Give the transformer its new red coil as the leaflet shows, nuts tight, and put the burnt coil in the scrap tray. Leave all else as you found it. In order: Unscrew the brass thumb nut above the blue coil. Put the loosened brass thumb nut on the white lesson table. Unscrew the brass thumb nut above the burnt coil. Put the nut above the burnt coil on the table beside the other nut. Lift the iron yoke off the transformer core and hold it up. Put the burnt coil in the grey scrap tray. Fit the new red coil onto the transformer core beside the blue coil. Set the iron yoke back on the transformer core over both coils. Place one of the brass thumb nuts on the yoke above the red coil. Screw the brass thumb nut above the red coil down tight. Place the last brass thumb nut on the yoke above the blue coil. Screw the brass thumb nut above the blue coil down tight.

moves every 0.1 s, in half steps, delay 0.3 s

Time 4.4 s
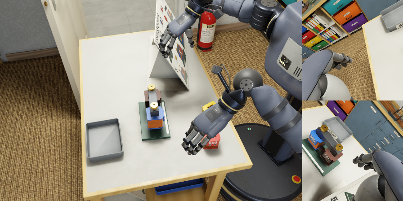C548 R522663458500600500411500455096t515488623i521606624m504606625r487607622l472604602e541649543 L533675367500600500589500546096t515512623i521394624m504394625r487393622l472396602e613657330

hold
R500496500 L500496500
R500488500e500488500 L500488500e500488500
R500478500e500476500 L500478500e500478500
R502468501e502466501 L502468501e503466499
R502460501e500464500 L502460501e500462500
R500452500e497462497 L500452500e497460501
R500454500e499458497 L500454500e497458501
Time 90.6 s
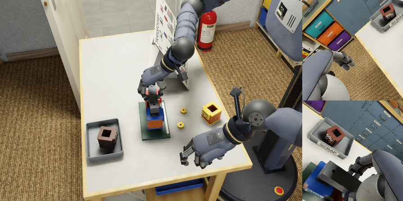C548 R496687421500600500401500489024t516526624i524566625m507566625r490543556l478542551e538646503 L531673348500600500599500510081t515501624i524406625m506405626r490460566l479461560e624614309

R502504502t500499500i500501500m500501500
Rt500498500i501502500m500502500
Rt500497500i500503500m500503500
Rt500496500i500504500m500504500
Rt500492500i500509500m500509500r500498504l500498503
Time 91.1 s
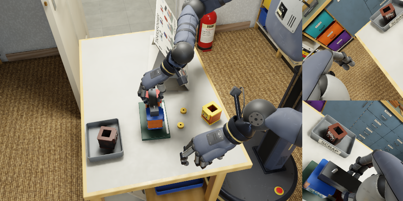C548 R496691421500600500401500489027t515525624i524567625m507567626r490543556l478542551e539648503 L531673349500600500599500510081t515501624i524406625m506405626r490460566l479461560e624614309

Ri500508500r500499504l501497505
Rr500498507l500499503
R500502500t500499500l501499505
Rr500500503
Rr500500502l501499504
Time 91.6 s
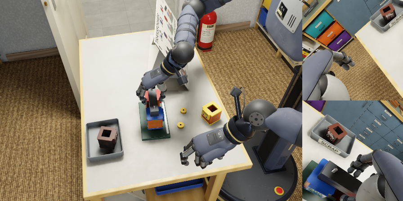C548 R496691421500600500401500489045t515517624i524577626m506577626r490541560l478540554e539648503 L531673349500600500599500510081t515501624i524406625m506405626r490460566l479461560e624614309

Rr500500502l500500502
hold
Rr500500501
R500488500
R500468500e488482500
R506446502500498500500
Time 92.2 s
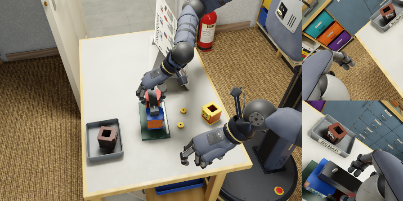C548 R496691421500600500401500489046t515516624i524578626m506577626r490541565l479539559e539648503 L531673349500600500599500510081t515501624i524406625m506405626r490460566l479461560e624614309

R516432506500492500500
R540446512500482500500t500503500i499498500m500498499
R568480521500468500500t500510499i499495500m500495499r500500499l500500499
R584516527500458500500t500504500i500498500m500497500r500499500l501500500
R582544527502454498500t500499500m500500501r500500501e521514568
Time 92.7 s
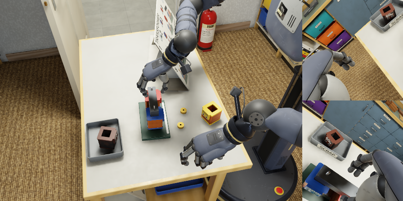C548 R499679421500600500401499485046t515516624i524578626m506577626r490541566l479539560e536644504 L531673348500600500599500510081t515501624i524406625m506405626r490460566l479461560e624614309

R570564521502452498500m500502500r500500501e523514564
R554580514500454498500e528518556
R540586512498458498500e528518548
R534582510498460500500e524512538
R528570510500466500500
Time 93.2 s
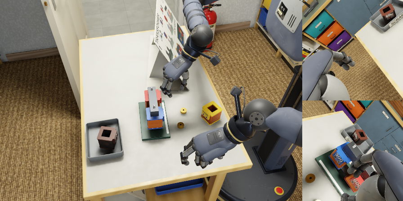C548 R519688428499600501415500447041t515519624i524575626m506575625r490540566l479539560e540647520 L532673349500600500599500510081t515501624i524406625m506405626r490460566l479461560e624614309

R520552508500476500500
R512530504500486500500
R506512500
hold
hold
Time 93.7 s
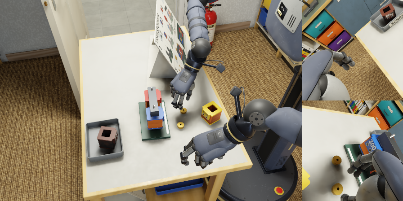C548 R527707430500600501435500424042t515519624i524575626m506576625r490540566l479539560e546650529 L532673349500600500599500510081t515501624i524406625m506405626r490460566l479461560e624614309

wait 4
R498498500
hold
hold
hold
R502516500
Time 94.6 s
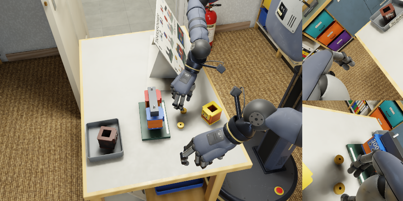C548 R527707430500600500436500423042t515519624i524575626m506576625r490540566l479539560e546650529 L532673349500600500599500510081t515501624i524406625m506405626r490460566l479461560e624614309

R502532502
R502534502
R500528502
R502524502
R500522500t500504500i500495500m500496500
R500522500t500512500i500487500m500488500
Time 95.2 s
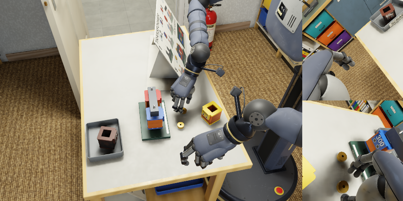C548 R527713430500600501436500423042t515519624i524575626m506576625r490540566l479539560e548652529 L532673349500600500599500510081t515501624i524406625m506405626r490460566l479461560e624614309

R500520500t500512500i500487500
R500512502t500511500i500493500m500488500
Rt500498500i500495500m500495500
Rt500506498i499495499m500498499r500500499l500500499
Rt501515495i498492497m499495496r500500497l500500498
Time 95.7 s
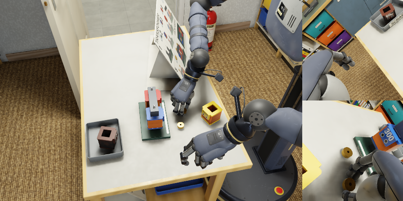C548 R527719430500600500436500423022t515528624i524565626m506566625r490540566l479539560e550655528 L531673349500600500599500510081t515501624i524406625m506405626r490460566l479461560e624614309

Rt502520494i498493497m499494497l500500497
R500500500m500493497r500500497
R500496500t502519494i499490497m500491497r500500497l501500497
R498478500500498500500r500500497
R494454500500494500500r500500497l501501498
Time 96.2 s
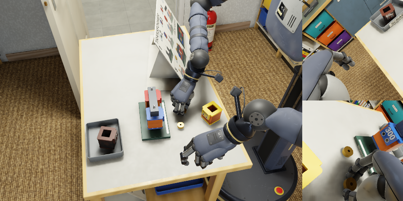C548 R527719431500600500436500423018t515529624i524562625m506564625r490540564l479539558e550655528 L532673349500600500599500510081t515501624i524406625m506405626r490460566l479461560e624614309

R486430500500484500500t501519494r500500497l500500498e466452512
R478414500500472500500t501520494l500500498e456430516
R470406502500464498500t502520493i497489496m500490496r500501498l500500498e454418516
R466404502500460498500e456414512
R462404502500458500500
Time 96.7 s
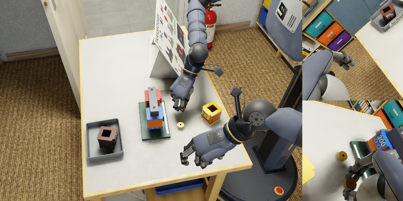C548 R526710431499600500441500419018t515530624i525561625m506564625r490540559l479540554e546650530 L532673349500600500599500510081t515501624i524406625m506405626r490460566l479461560e624614309

R456410502500456500500r499501499l500501499
R440426503500454498500
R422444503500452498500
R414464503498456500500r500501499l500501499
R418486503498464500500
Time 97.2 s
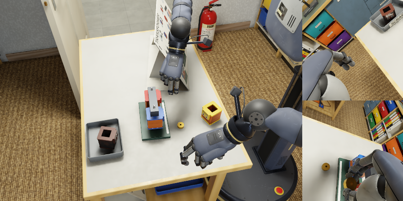C548 R516685431499600501475500403018t515530624i524562625m507564625r490541557l479540552e535628532 L531673349500600500599500510081t515501624i524406625m506405626r490460566l479461560e624614309

R448512502500478500500
R480530500500490500500
R496522502
R500506502
hold
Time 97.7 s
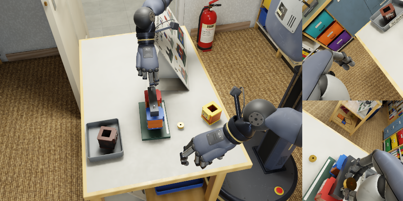C548 R496678432500600500510500400018t515530624i524562625m507564625r490542556l478542551e531624523 L531673348500600500599500510081t515501624i524406625m506405626r490460566l479461560e624614309

hold
R500506500
R500512502
R502512502
R502508500
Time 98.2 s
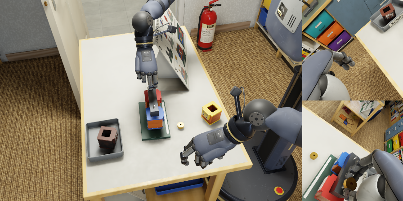C548 R495681432500600500511500401018t515530624i524562625m507564625r490542556l478542551e531625522 L531673349500600500599500510081t515501624i524406625m506405626r490460566l479461560e624614309

R500504500
R500502500
hold
hold
R500506500t501519494i499490497m499490496r500501500
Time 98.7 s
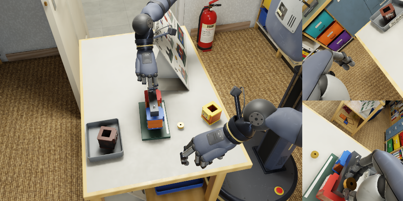C548 R495683432500600500511500401018t515530624i524562625m507564625r490542556l478542551e531627522 L531673349500600500599500510081t515501624i524406625m506405626r490460566l479461560e624614309

R500510500
R500508500t501518495i499491497m499491496
R500502500500504500500
R500502500502530500500
R500502502502558500500t502517495m500492497
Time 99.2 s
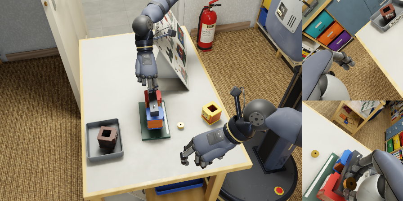C548 R495685432500600500511500401018t515530624i525561625m506563625r490543556l478542551e531627522 L531673349500600500599500510081t515501624i524406625m506405626r490460566l479461560e624614309

R500502502500570500500i498492498
R502502500500574500500e516524520
R502502500500578500500e526564506
R500504500498584500500t502511497i498495498m500495498e532586488
R500504500500596500500t501503500i500499500m500499500e530588464
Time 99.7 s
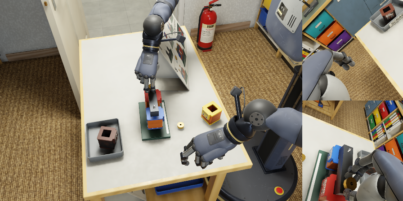C548 R495685432500600501469501405017t514530624i525561626m506563625r490543556l478542551e532625527 L532673348500600500599500510081t515501624i524406625m506405626r490460566l479461560e624614309

R500502502500594500500t500499500i500501500m500501500
R500502502500556502500t500498500i500502500m500502500
R500502500502518500500t501496500i500503500m500503500
Rt501496500i500506500m500504500r500500501l500500501
Ri499506500m500504500r500498503l500499503
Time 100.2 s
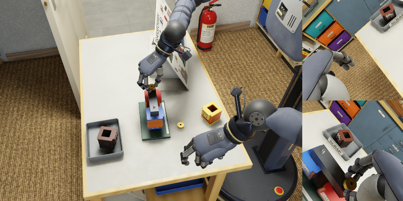C548 R495685432500600499413500451020t513529624i525563626m506565625r490543556l478542551e539644522 L532673349500600500599500510081t515501624i524406625m506405626r490460566l479461560e624614309

R500500502t501499500m501501500r500497504l501497504
Ri499501500r500497504l501498505
R504498502r500499506l500499503
R508494504l500500502
R504496516l500500502
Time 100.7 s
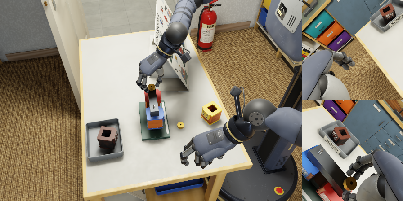C548 R495685432500600500409500458030t514525624i524570626m506570625r490541559l478540553e539645520 L531673349500600500599500510081t515501624i524406625m506405626r490460566l479461560e624614309

R498498530r500500502
R504500536i500498499l501500502
R516500534
R530500524i499493498l500500501
R540502508i499491498l500500501
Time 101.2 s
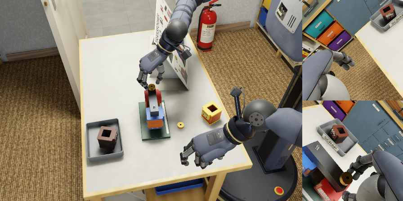C548 R496684436500600500409500458032t515525624i524574626m507569625r490540565l478539558e540644524 L531673348500600500599500510081t515501624i524406625m506405626r490460566l479461560e624614309

R540500486i499491498
R534500466
R526502456i501499500
R516502458i501502501m500501500
R502504456i501503501
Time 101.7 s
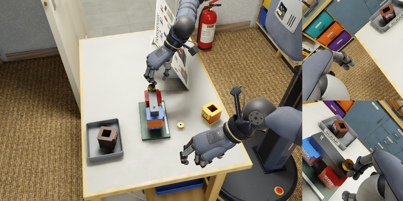C548 R503684439500600500409500459028t515525624i523566624m507569625r490540566l479539560e543646529 L532673349500600500599500510081t515501624i524406625m506405626r490460566l479461560e624614309

R484504462i500503501m501507502
R470504478m501508503e488490478
R460504496m500508503
R464500516m500504501
R472500532
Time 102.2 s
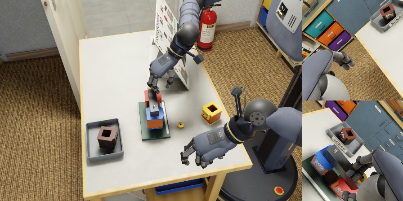C548 R504684428500600500409500458028t515525624i524569625m507567624r490540566l479539560e541648519 L532673349500600500599500510081t515501624i524406625m506405626r490460566l479461560e624614309

R480500538m500499499
R488500538m500497499
R500500536m500497499
R516500534m500497500
R532500524i499494499
